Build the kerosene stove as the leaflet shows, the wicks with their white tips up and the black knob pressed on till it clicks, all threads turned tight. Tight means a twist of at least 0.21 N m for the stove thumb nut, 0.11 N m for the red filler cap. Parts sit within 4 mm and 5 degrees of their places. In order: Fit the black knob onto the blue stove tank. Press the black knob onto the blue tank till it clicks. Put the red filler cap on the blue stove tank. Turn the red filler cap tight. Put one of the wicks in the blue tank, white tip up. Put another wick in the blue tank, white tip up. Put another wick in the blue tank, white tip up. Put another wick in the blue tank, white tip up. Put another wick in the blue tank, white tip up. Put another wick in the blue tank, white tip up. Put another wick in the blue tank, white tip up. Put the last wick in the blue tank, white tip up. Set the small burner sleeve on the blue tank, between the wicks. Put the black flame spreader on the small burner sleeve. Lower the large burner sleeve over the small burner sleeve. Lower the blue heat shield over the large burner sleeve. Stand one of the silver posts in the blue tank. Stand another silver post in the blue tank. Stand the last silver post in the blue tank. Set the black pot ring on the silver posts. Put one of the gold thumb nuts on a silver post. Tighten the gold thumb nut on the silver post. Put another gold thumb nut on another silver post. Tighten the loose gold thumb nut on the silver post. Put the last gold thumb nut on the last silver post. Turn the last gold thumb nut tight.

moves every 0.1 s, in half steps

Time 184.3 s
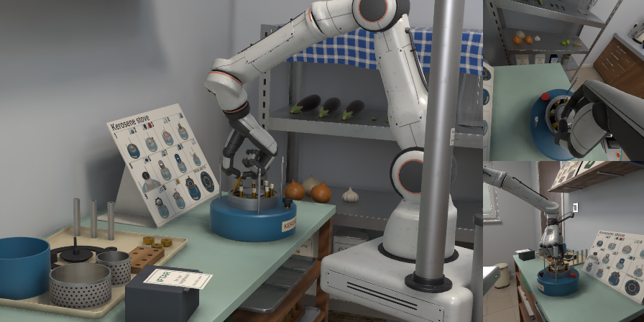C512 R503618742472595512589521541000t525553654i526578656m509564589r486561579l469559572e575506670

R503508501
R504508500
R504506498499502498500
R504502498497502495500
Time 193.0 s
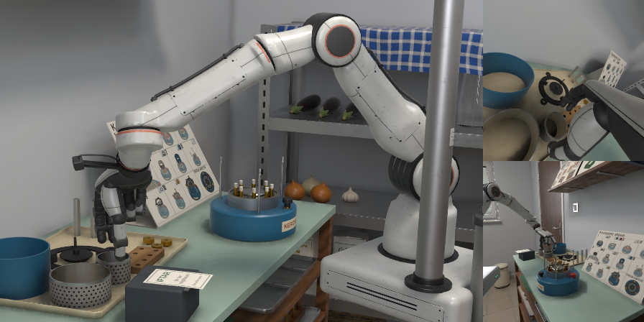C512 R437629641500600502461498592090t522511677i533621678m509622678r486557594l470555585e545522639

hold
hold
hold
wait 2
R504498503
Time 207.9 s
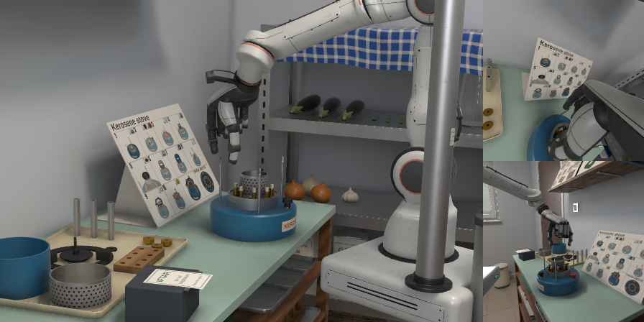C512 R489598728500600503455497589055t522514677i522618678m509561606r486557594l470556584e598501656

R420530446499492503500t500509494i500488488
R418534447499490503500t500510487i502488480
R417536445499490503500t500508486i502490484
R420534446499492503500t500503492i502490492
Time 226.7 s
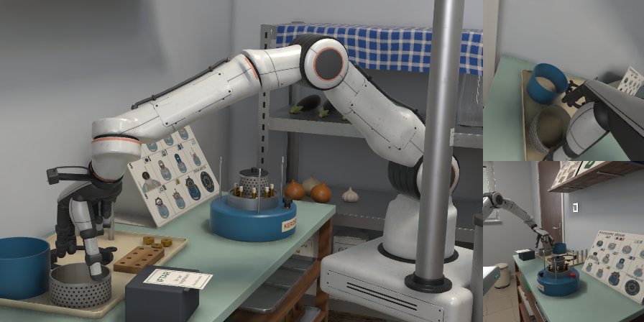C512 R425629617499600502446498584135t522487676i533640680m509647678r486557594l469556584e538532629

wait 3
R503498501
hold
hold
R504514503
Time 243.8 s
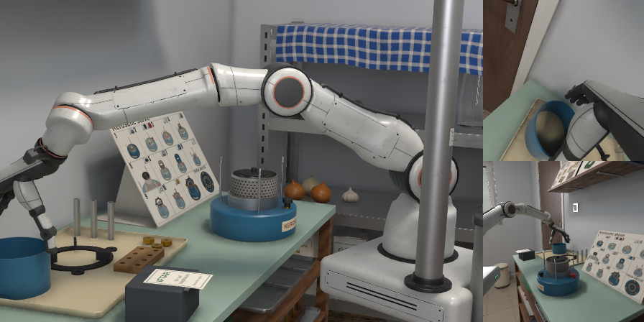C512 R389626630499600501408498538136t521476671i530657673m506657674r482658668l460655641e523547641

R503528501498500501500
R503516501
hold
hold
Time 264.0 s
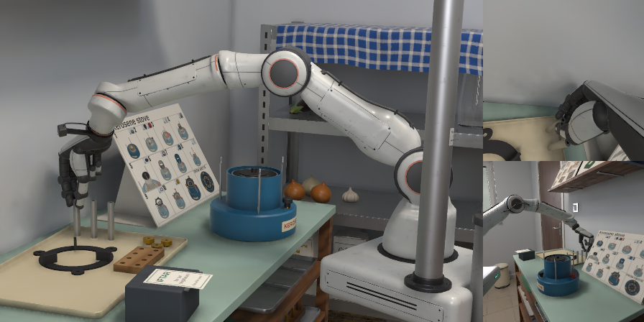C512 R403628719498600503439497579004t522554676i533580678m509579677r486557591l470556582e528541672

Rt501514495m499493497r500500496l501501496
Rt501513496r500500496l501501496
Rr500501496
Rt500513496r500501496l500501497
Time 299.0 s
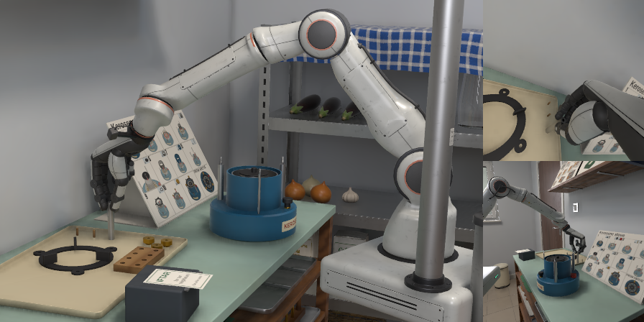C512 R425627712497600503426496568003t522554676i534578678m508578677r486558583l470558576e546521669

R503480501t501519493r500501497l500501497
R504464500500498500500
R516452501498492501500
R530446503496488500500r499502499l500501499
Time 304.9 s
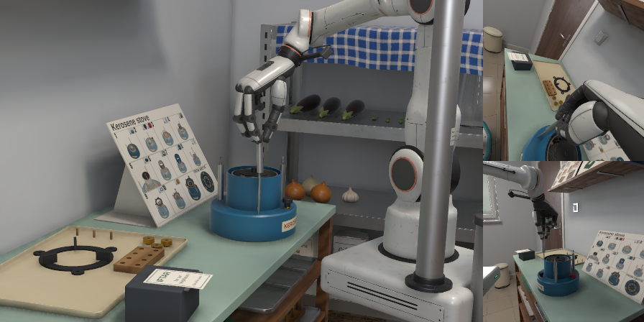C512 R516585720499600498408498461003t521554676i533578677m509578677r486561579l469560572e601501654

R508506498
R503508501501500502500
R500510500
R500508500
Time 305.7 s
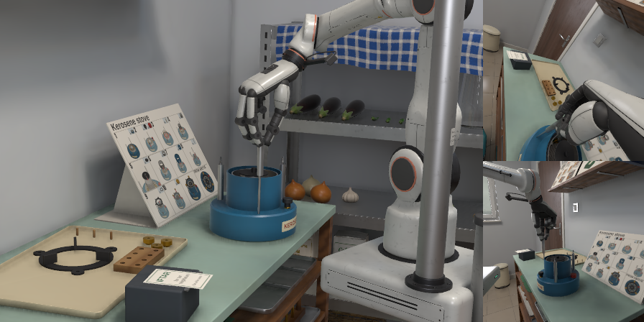C512 R516587719497600499408496461003t521554676i533578678m509578677r486561579l469560572e602501653

hold
R501500502
hold
R501500502
R499502503
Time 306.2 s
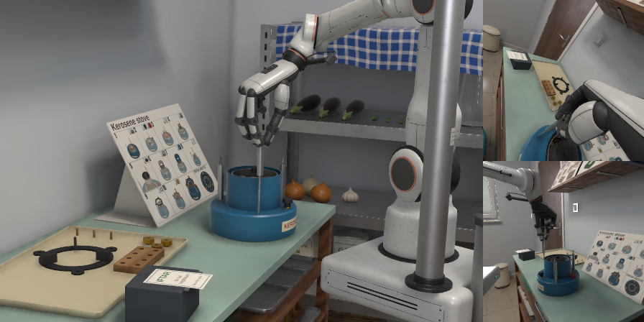C512 R516587720497600499408496461003t521554676i533578678m509578677r486561579l469560572e601501653

R498502501
R501502497
R502502495
R504502496
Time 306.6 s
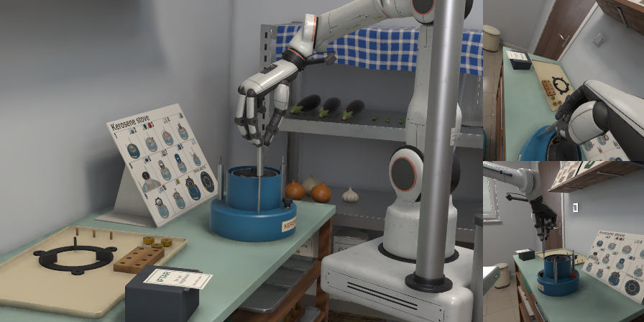C512 R516587719497600499408496461003t521554676i533578678m509578677r486561579l469560572e601501653

hold
R504502500
R505502502
R504502504
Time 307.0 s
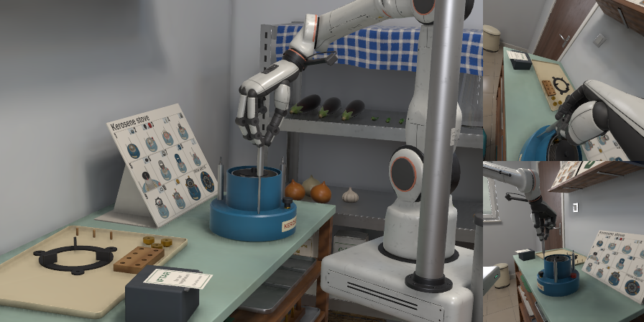C512 R517587719496600499408496461003t521554676i533578678m509578677r486561579l469560572e602501653

R500502504
hold
R498498501
R497498499
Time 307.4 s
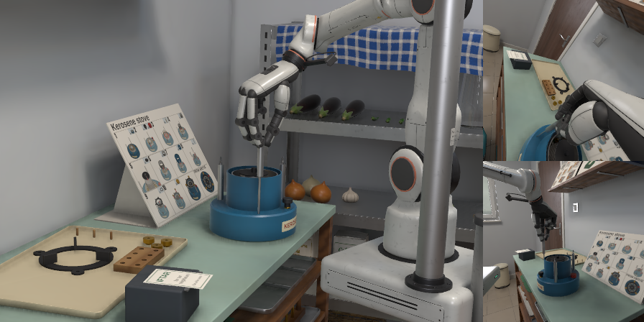C512 R516588720497600499408496461003t521554676i533578678m509578677r486561579l469560572e601501653

R499500498
R504502498
R504502498t501518494i498489496m499490495
hold
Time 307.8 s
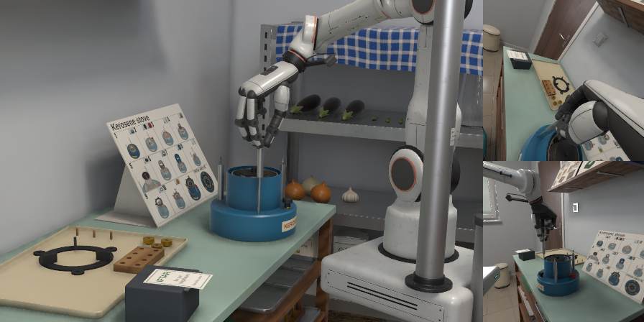C512 R516588720497600499408496461003t521554676i533578678m509578677r486561579l469560572e601501653

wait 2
R502500499
R500502500
R500502500
hold
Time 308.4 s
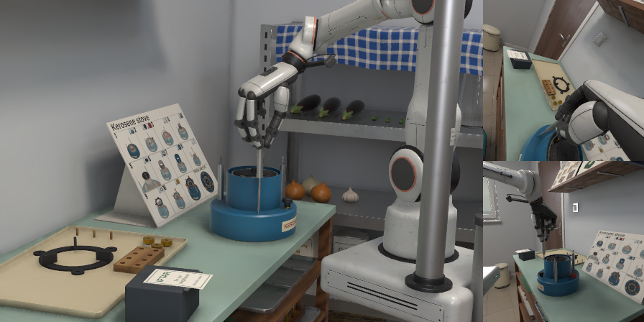C512 R516589720497600499408496461003t521554676i534577678m508578677r486561579l469560572e601501653

hold
R502512499
R502526499
R503540501
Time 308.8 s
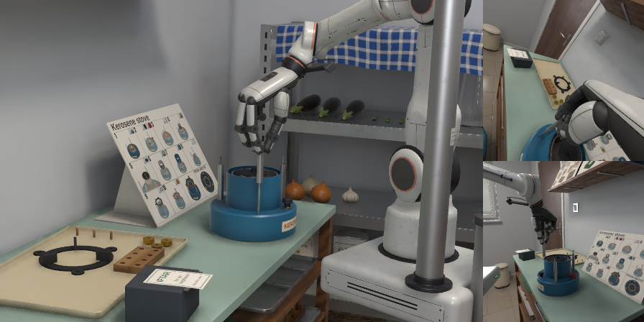C512 R516593720497600499408497461003t521554676i534577678m508578677r486561579l469560572e601501654

R501548502
R501554502
R501556502
R503552501
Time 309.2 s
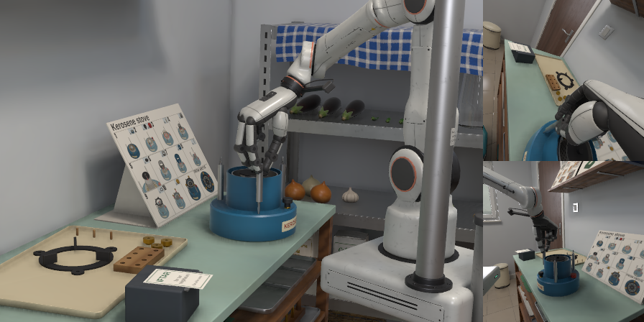C512 R516605720497600498408496461003t521554676i534577678m508578677r486561579l469560572e598501658

R503540501
R503530501
R501518502
R503508501
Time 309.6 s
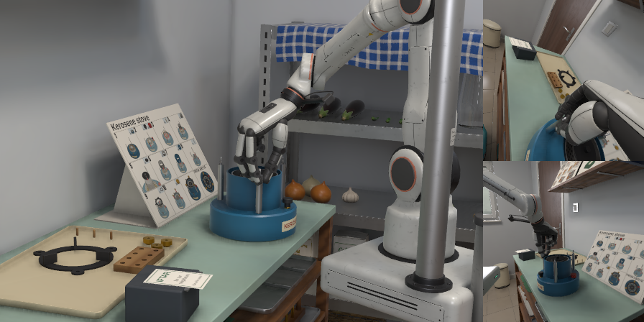C512 R516611720497600498408496461003t521554676i534578678m508578677r486561579l469560572e597502660

R503502501500502500500
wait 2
R501498502t501514496i498492497m500493497
R501496502t500505499i499497499m500498499
Rt500499500i500501500m500501500
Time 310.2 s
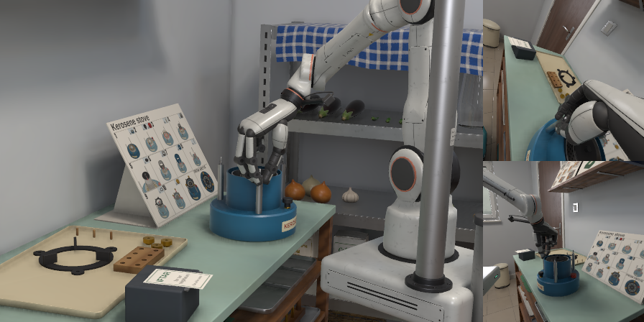C512 R516611720497600498408496462004t521553676i534578678m509579677r486561579l469560572e597502660

Ri500501500m500501500
Rt500498500i500501500m500501500
Rt500498500i500502500m500502500
Rt500494500i500507500m500506500r500499502l500499502
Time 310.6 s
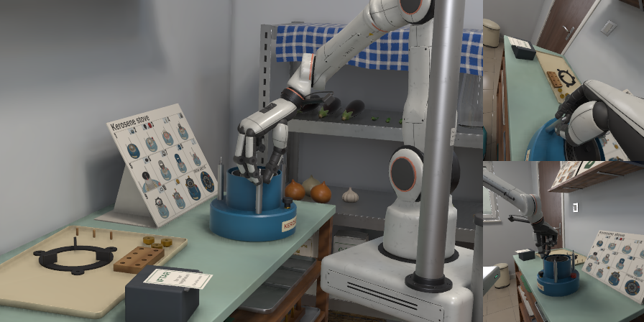C512 R516611720497600498408496462009t521551676i534581678m509581678r486561579l469560572e597502660

Rt500493500i500511500m500508500r500496504
Ri500508499r500497509l501497507
Ri500503499r500499506l502496506
Rt500501500i500498500m500499500r500500510l501498509
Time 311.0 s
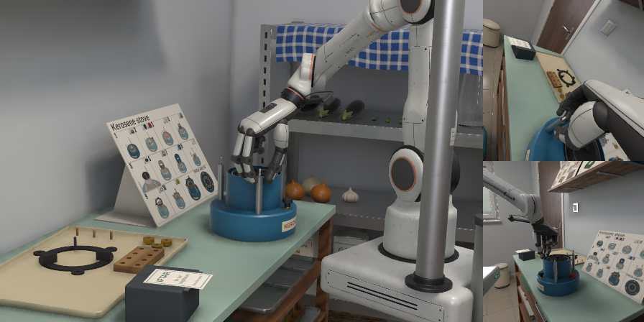C512 R516611720497600498408496462024t521545676i534590677m509588678r486557587l469556578e597502660

R502486499t501504499i499499500
R501466497t500501500i500501500m500499500
R494448496t500501500i500499500
R482440495t501507498i500496499m500497498r500500498l501500498
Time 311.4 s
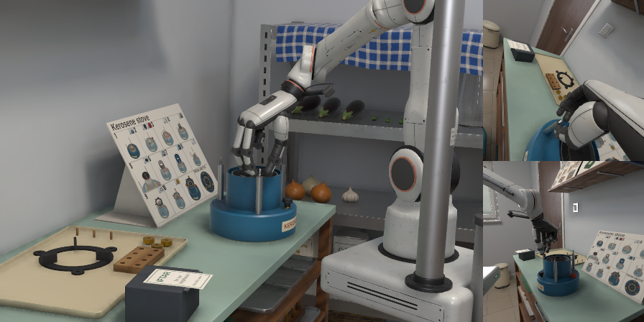C512 R516604720497600499408496462021t521546676i534590678m509587678r486557594l469556584e598501658

R456452488t501515496i499492498m500493497r500500496l501501496
R428474482t500498501i500499501m500501501r500500501l500500501
R408500477500502500500t500498501i500501501m500501501r500500501l500500501
R400516474t499490503i500503501m500504502r500500503l500500502
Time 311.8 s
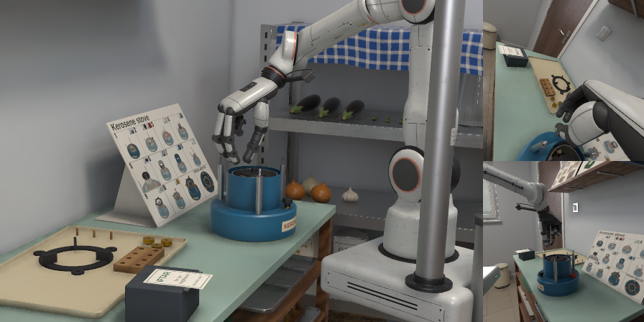C512 R501598716498600499407497463014t522551675i534586678m509585677r486557593l470556584e596502660

R402526473499504503500i500501500l501499501
R400530474499506503500
R400532474500506504500
R403532475503506505500
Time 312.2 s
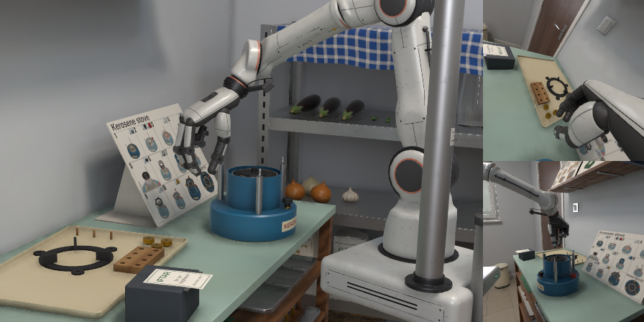C512 R479605710499600498406498466020t521546677i533587678m509587678r486557594l470555585e585504668

R404532474502506504500
R400532474500506504500
R400534474501506506500
R403534475501506506500
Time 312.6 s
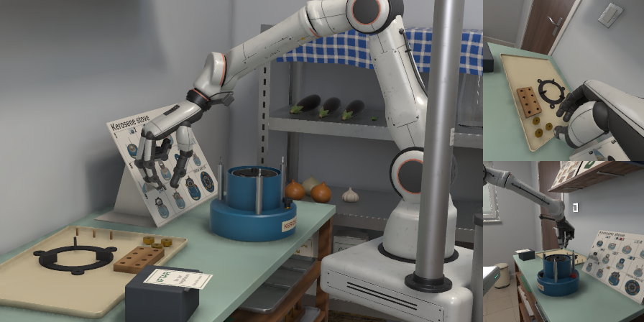C512 R456612705499600499405498469020t521546677i534587678m509587678r486557594l470555585e570508673

R405532476500506504500
R401532476502506504500
R400532474
R403532475501504506500
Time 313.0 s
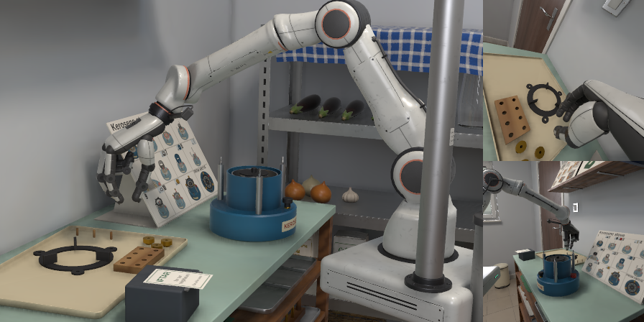C512 R434620699499600499404499473020t521546677i534587678m509587678r486557594l470555585e554517676

R403534477501506506500
R405536476500506504500
R415542477
R434548484
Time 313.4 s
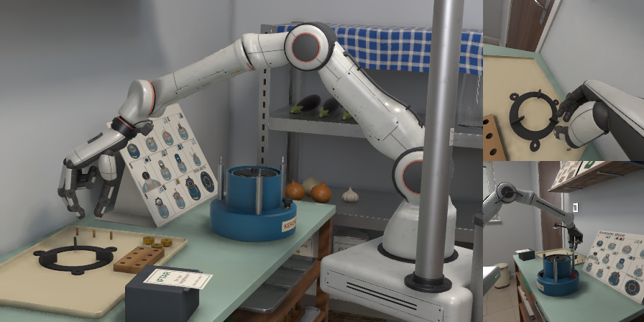C512 R414628693499600499403498476020t521546677i534587678m509587678r486557594l470555585e538529677

R460542491
R480534496
R496518500502502504500
R501506502
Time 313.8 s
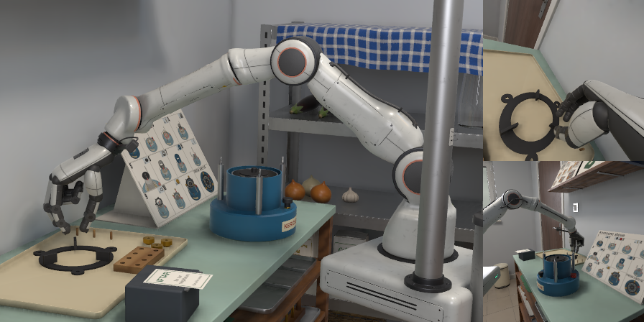C512 R407636692498600499403498476020t521546677i534587678m509587678r486557594l470555585e533535677

hold
hold
R505516502
R507532505499502503500
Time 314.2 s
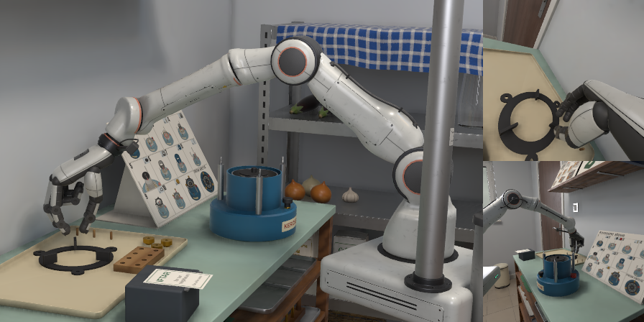C512 R408637692497600500403497477020t521546677i534587678m509587678r486557594l470555585e533535677

R506538504
R504530503
R502516499
hold
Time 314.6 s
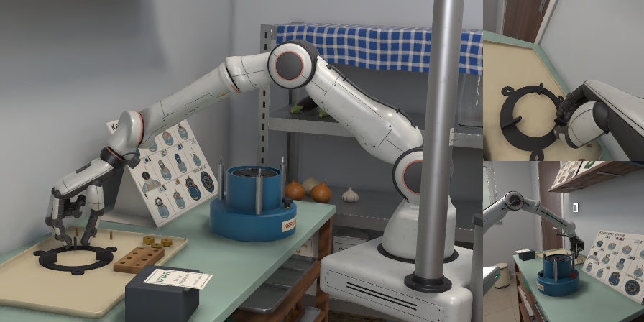C512 R408644693496600499403496477020t521546677i534587678m509587678r486557594l470555585e532538678

R503496501
hold
hold
R502500499
hold
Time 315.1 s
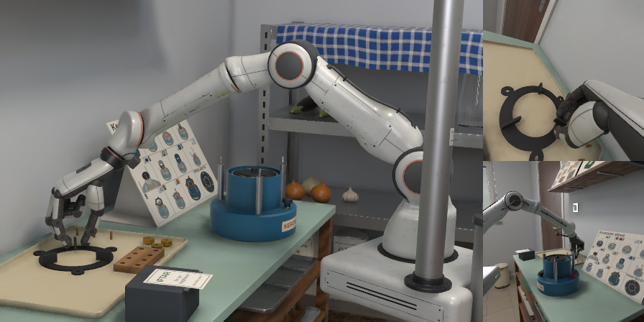C512 R408644693496600499403496477020t521546677i534587678m509587678r486557594l470555585e532538678

R504500500
R503498501
hold
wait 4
R504498498t500505500i500497500m500496500
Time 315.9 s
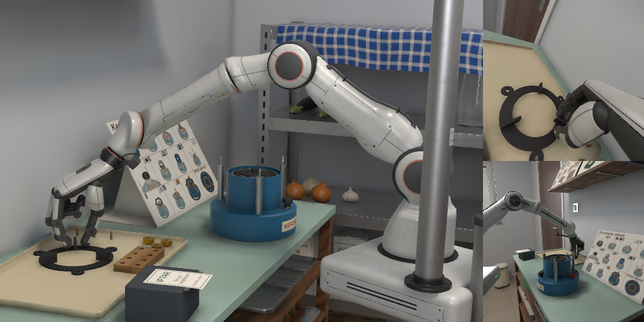C512 R408644693496600499403496477019t521546677i534587678m509587678r486557594l470555585e532538678

Rt500506500i500496500m500495500
Rt500506500i500496500
Rt500505500i500495500m500495500
Rt500505500i500495500m500495500
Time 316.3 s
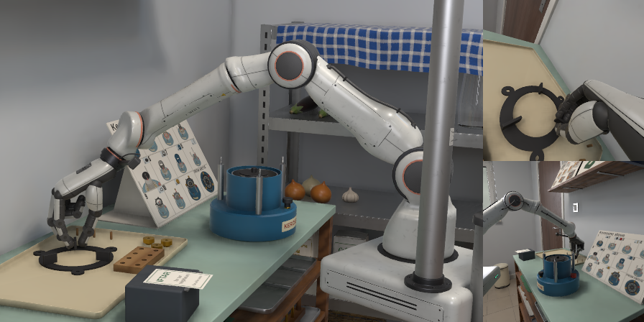C512 R408644693496600499403496477007t521553677i534581678m509581678r486557594l470555585e532537678

Rt500505500i500495500m501500500
Rt500505500i500495500m500502500
Rt501507497i499497498m500495498r500500499l500501499
R503498501t502518493i498491496m499489496r500500496l500501497
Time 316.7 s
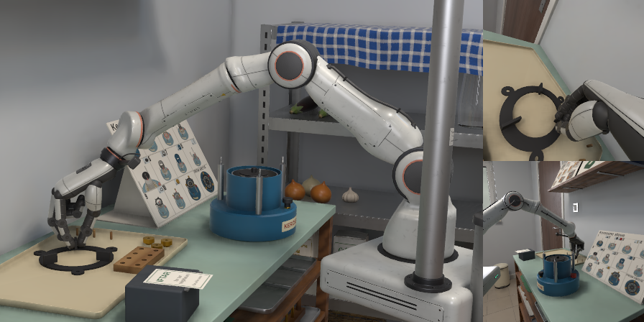C512 R408644693496600499403496477002t521556677i534579678m509579678r486557594l470556584e532537678

Rt503528488i497486494m499485494l501500496
Rt503528488m499487494r500500496l501501496
Rt503528488i497486495m499487494r500500496l501501496
Rr500500496
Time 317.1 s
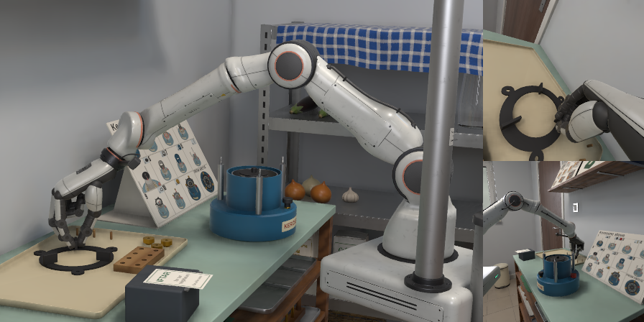C512 R408645693496600499403496477000t522557676i534578678m509578678r486557588l470557579e532538678

Rr500501496l500501497
Rr500501496l500501497
hold
Rr499501496l500501497
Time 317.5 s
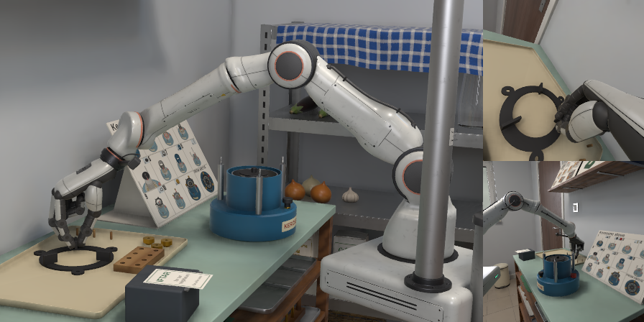C512 R408645693496600499403496477000t521557676i534578678m509578678r486558584l470558575e532538678

R503494501
hold
Rr500502498l500501498
hold
hold
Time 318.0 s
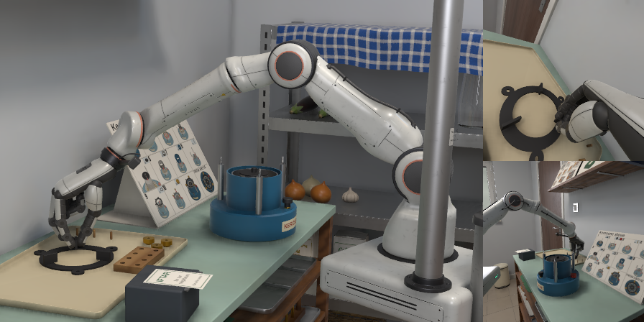C512 R408644693496600499403496477000t521557676i534578678m509578678r486560580l469560572e532537678

R503478501r499502499
R504456500
R504436500500500500500
R509430504
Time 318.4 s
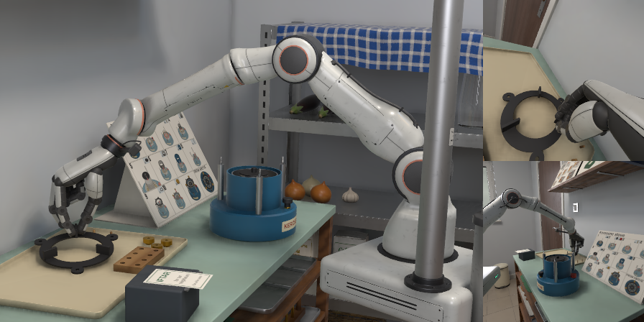C512 R408635693496600500403496477000t522557676i534579678m509578677r485561579l469560572e534534677

R529434517497500499500
R552444532495502498500
R573454548493502499500
R586458556491502500500
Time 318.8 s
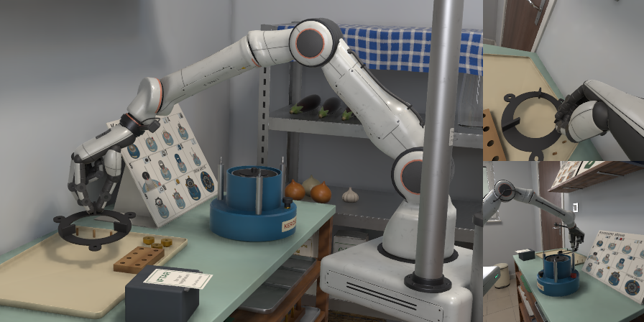C512 R420624701495600497402495479000t522557676i534579678m509578677r485561579l469560572e543526678

R590458560491502500500i496485494
R592458559490502498500
R591462557490500498500
R590462560490500498500
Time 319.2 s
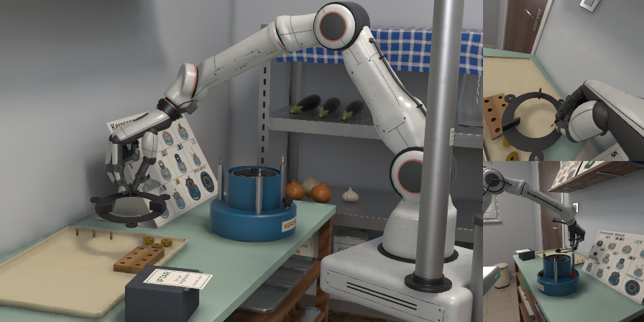C512 R440616714494599492402493480000t522557676i533579678m509577677r485561579l469560572e557517681

R590462560490502498500
R593460561490502498500
R592460559489502496500
R590460560489502496500
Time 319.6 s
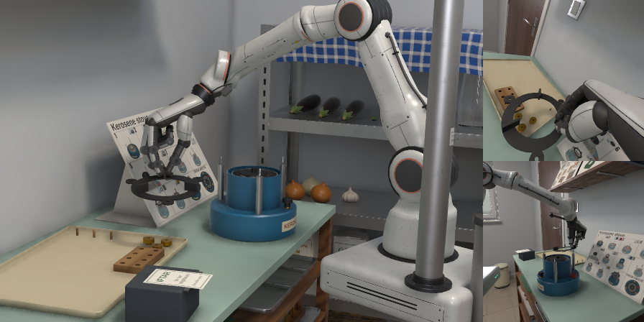C512 R460607727493599486402491483000t522557676i533579678m509577677r485561579l469560572e568512683

R589462558490502498500
R590462560490502498500
R593460561490502498500
R590462560490500498500
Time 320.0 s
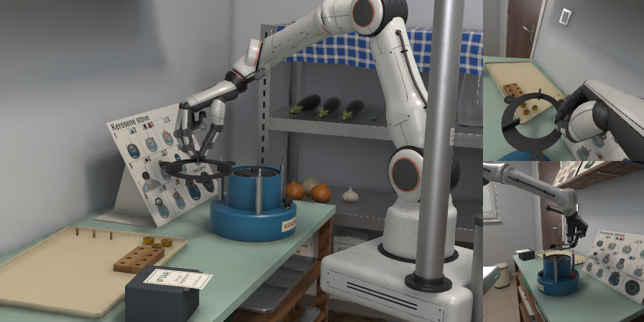C512 R479599740492598480402489485000t522557676i533579678m509577677r485561579l469560572e576509684

R590462560490500498500
R590462560490502498500
R593460561490502498500
R589462558490500498500
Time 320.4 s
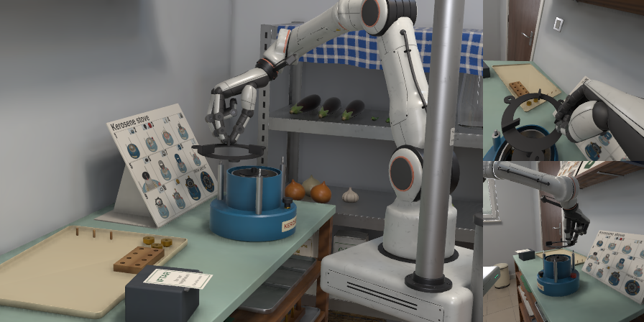C512 R499591753491596475402488487000t522557676i533579678m509577677r485561579l469560572e582509688

R579472552492500497500t502528489m499489495
R566484543492500497500
R546502529495500498500
R522514513
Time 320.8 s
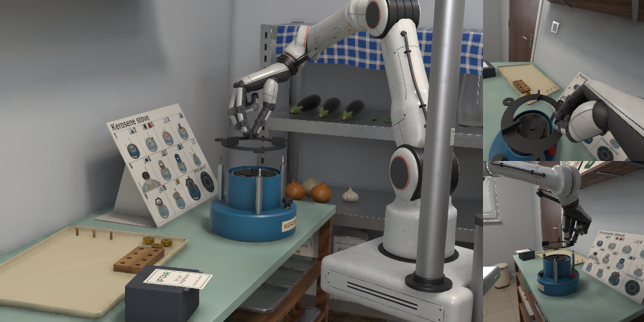C512 R511590761491596472402487488000t521557676i533578678m508578677r485561579l469560572e585511693

R508512503
hold
R502498499497500499500
hold
